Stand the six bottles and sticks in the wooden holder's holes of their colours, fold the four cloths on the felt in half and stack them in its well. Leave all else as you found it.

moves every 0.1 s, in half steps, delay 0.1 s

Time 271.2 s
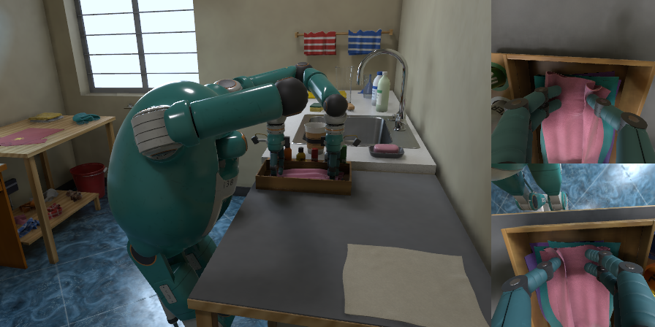C520 R523619556501600501525499597038t500471645i512527646m488525647e524540484 L569619548500600501475501403040t500530646i512474647m488474647e553546619

R500502500 Lm500497500
Rt500495500i500506501m500503500 Lt500506500i500495500m500496500
Rt500497500 L500502500
Rt500496500i500507500m500504500 Lt500505499i500495500m500495500
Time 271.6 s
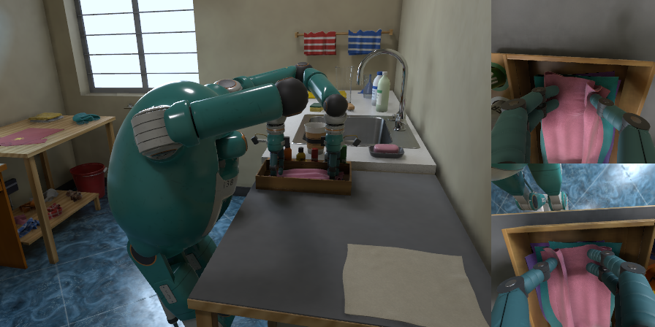C520 R523619556501600501525499597045t500466645i512530647m488528647e524540484 L569619548500600501475501403049t500536646i512470647m488470647e553546619

Rt500498500m500503500 Li500496500
Rt500499500i500507500m500504500 Lt500505500i500494500m500495500
Rt500501500 Lt500503500i500494500
Rt500502500 L499500498
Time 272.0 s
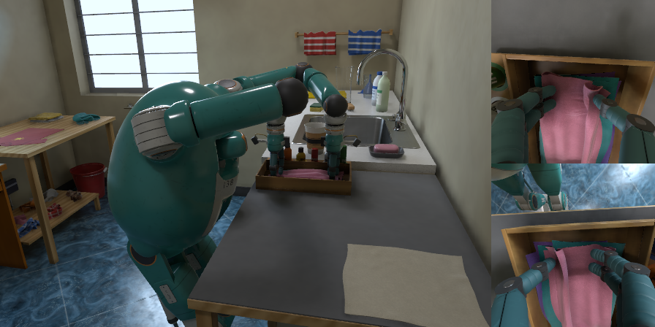C520 R523619556501600501525499597051t500465645i512535646m488532647e524540484 L569619548500600501475501403058t500540645i512465647m488465647e553546619

Rt500501500i500502500m500498500 Lt500501500m500499500
Rt500506499i500495500m500494499 Lt500496500i500504500m500504500
Rt500511498i500490499m500490498 Lt500487499i500511499m500510499
Rt500512498i500489499m500490498 Lt500480496i500516497m500516497
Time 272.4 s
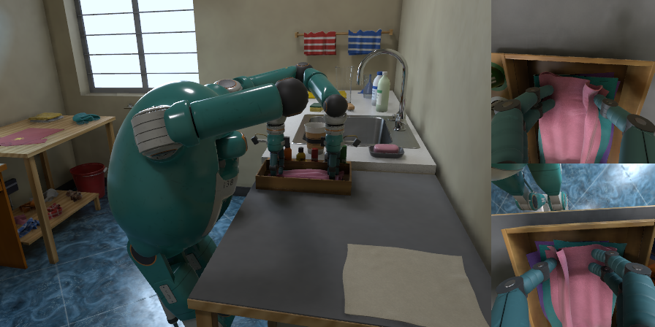C520 R523619556501600501526499597042t500471645i512532646m488527646e524540484 L568619548500600501474501403052t500536645i512466646m488468647e553546619

Rt500507499i500492499m500494499 Lt500482496i500515497m500514497
Rm500496500 Lt500490498m500510498
Ri500497500 Lt500496500i500506500m500505500
Rt500499501i500498501m500499501 Lt500500502i500503501
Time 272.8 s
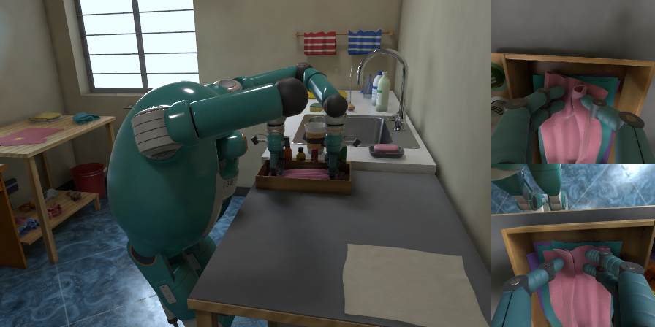C520 R523619556501600501526499597028t500477644i512525645m488521645e524541484 L568619547500600501474501403021t500520642i512481644m488482644e553546619

Ri500499501 Lt500502502i500500502m500500502
hold
Lt500502501
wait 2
Rt500499500 Lt500501501
hold
Lt500501501i500500501
Rt500499501m500501501
R500500500 L500498500m500499500
R500498500m500502500 L500496500i500499500m500498501
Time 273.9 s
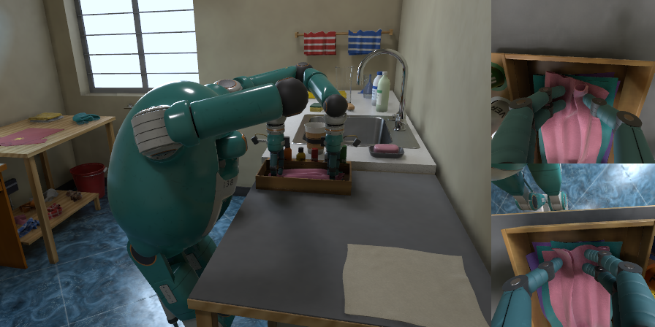C520 R523619556501600501526499597030t500475645i512524646m488521647e524540484 L568619548500600501475501403025t500523645i512480647m488482646e553546619

R499494498t500499500m500503500 L500494500i500498500m500497501
R499492498 L499494498
R499490498 L499490498m500498500
R499488496 L499486496
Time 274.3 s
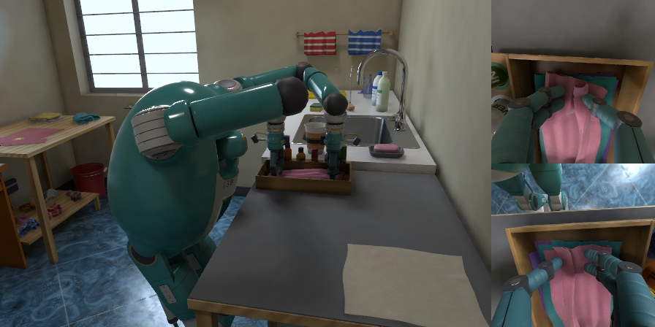C520 R523617556501600501526499597032t500474645i512524646m488524647e524540484 L568617547500600501474501403027t500523645i512479647m488479647e553545619

R500482494 L498482494
R499478492 L497480492
R497476491 L499476492
R497474492e497478491 L499474490e500482494
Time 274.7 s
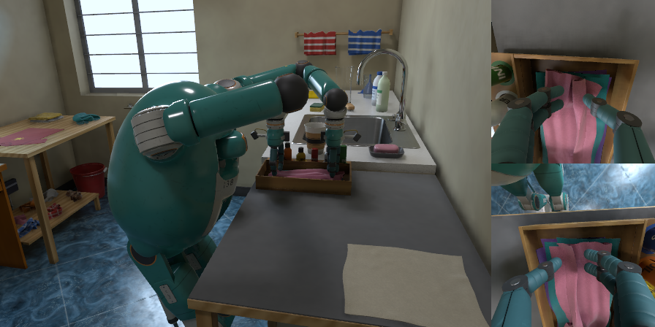C520 R522612554501600501525499597033t500474645i512524646m488524647e524537481 L568613546500600501474501403028t500523645i512479647m488478647e553543618

R497476492 L497476491
R497480492 L497478492
R500486494 L499486496
hold
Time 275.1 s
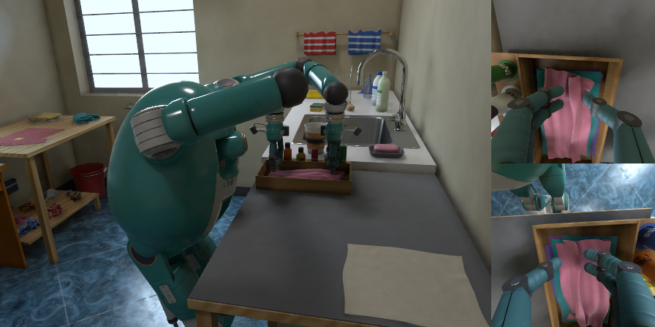C520 R522608553501600501526499597033t500474645i512524646m488524647e524534480 L568608544500600501474501403028t500523645i512479647m488478647e553541617

hold
Rm500499500 Lt500499500i500501500m500501500
R501504502502500499500t500509500i500492500m500491500 L501502502502500499500t500495500i500505500m500505500
R501506504t500503500i500498500m500497500 L501506504
R501506504504500499500t500514496i500489497m500489497 L502508506504500499500t500495500i500505500m500505500
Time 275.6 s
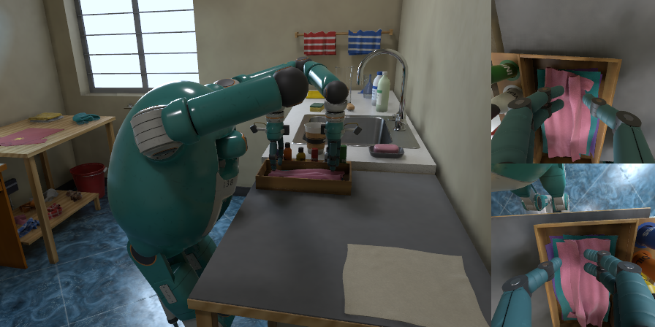C520 R522608553501600502525498597025t500478645i512521646m488520647e524534479 L568609545500600502474502403023t500521645i512481647m488481647e553541616

R502508506506500498500t500504500i500496500m500495500 L503510508506500498500t500495500i500504500m500504500
R502510506506500500500t500503501 L503510508506500498500t500492497i500506498m500506498
R502512506504500501500t500500502i500499501 L503512508504500499500t500498500i500502500m500502500
R503512503504500499500t500507498i500495499m500495498 L502514506504500499500t500493497i500506498m500506498
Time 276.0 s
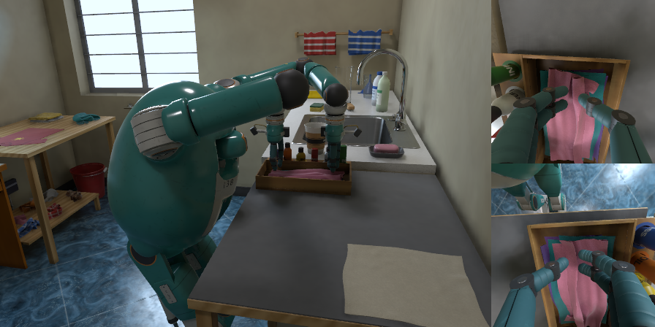C520 R522610554501600505525494597014t500484645i512516646m488515646e524536479 L568611546502600505475505403010t500514644i512487646m488487646e554542616

R503514503504500499500t500519491i500485495m500485494 L501514504504500499500t500503502i500499501m500499501
R501514502t500503499i500499499m500498499 L501514502t500502502
R500516500t500493503i500503502m500504502 L501516502t500503502
R500516500t500489505 L500516500
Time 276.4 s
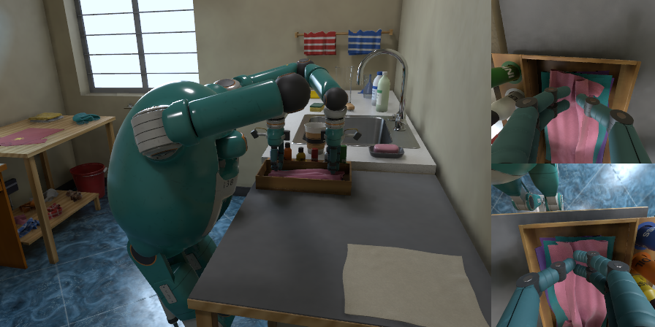C520 R523613555502600507525492596000t500494642i512509644m488507644e525538478 L569614547502600507475507404011t500515646i512487646m488487646e554543615

R501516502 L500516500
R500514500m500502501 L500514500
R500514500 L500512500
R500512500 L500512500
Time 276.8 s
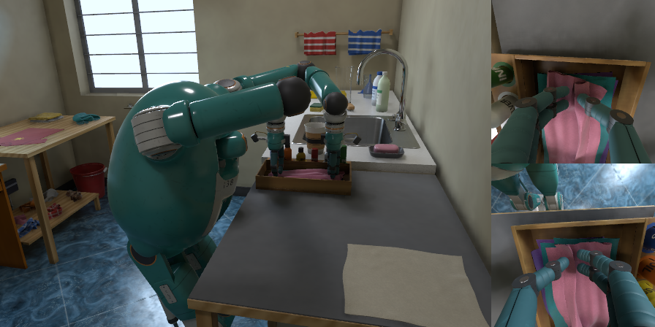C520 R523617555502600507525492596011t500485645i512513647m488513646e525540479 L569617547502600507475507404011t500515646i512486647m488486647e555545615

R500510500 L500512500
R500508500 L500510500
R500508500 L500506500
L500504500t500501500
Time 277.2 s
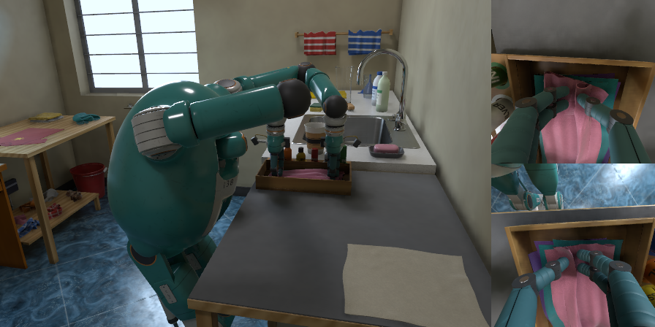C520 R523619555502600507525492596011t500485645i512513647m488514647e525541479 L569619547502600507475507404011t500514645i512486647m488486647e555546615

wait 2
Rt500499501
Rt500497501i500503500m500502500 Lt500504501i500498500m500498500
Rt500496501 Lt500505501
R500504500t500494501i500505500m500504500 L501502502498500501500t500507501i500496500m500496500
R499504498498500501500t500494501i500505500m500503500 Lt500508501
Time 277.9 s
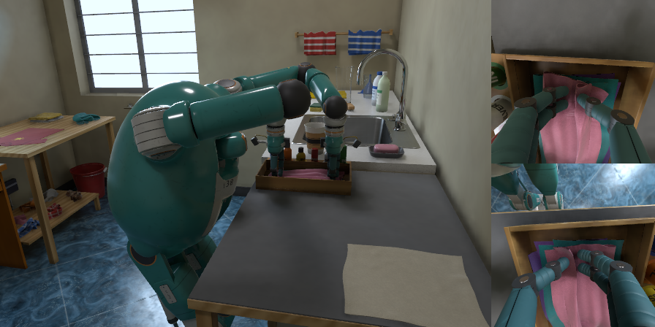C520 R523619555502600507525493596013t500485645i512515646m488515647e525541479 L569619547502600507475507404014t500515645i512485647m488485647e555546615

Rt500492501i500506500m500504500 Lt500509501i500496500m500496500
Rt500491501i500505500 L499502498498500501500t500509501i500496500m500497500
Rt500490501i500506500m500503500 Lt500509501i500495500m500496500
R499504498497500499500t500491502 Lt500509501m500496500
